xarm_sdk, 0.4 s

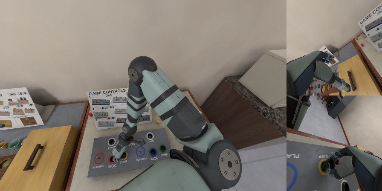R 265 17 891, 0 0 -100, -35 94 0, 28, tips 12 18 104, 19 59 105, 6 60 105, -8 36 47. L 437 332 1196, 1 0 -100, -100 -1 -1, 81, tips 13 10 103, 18 -89 104, 3 -89 105, -11 -90 102. Base. Head -30 49. Camera 121 -36 1518, 57 -32 -76, -49 -87 0
right.set_servo_cartesian([265.4, 16.7, 891.3, 179.8, 0.1, -159.5])
right.set_gripper_position(298)
right.move_thumb(11.5, 18.4, 104.2)
right.move_index(19.4, 58.9, 105.0)
right.move_middle(5.8, 59.6, 104.8)
right.move_ring(-8.2, 36.0, 46.7)
left.set_servo_cartesian([437.1, 332.3, 1195.6, -179.6, 0.3, -89.6])
left.set_gripper_position(850)
left.move_thumb(12.6, 10.3, 103.3)
left.move_index(17.7, -89.0, 104.3)
left.move_middle(3.4, -89.5, 105.3)
left.move_ring(-10.6, -90.1, 102.1)
base.move(0.0, 0.0, 0.0)
head.move(-29.6, 49.2)

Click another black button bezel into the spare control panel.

right.set_servo_cartesian([265.4, 16.0, 881.3, 179.8, 0.1, -159.5])
right.set_gripper_position(144)
right.move_thumb(13.3, 37.6, 99.2)
right.move_index(19.1, 49.5, 103.3)
right.move_middle(5.6, 50.5, 101.8)
right.move_ring(-8.2, 35.5, 47.1)
left.set_servo_cartesian([437.1, 332.1, 1195.7, -179.6, 0.4, -89.6])
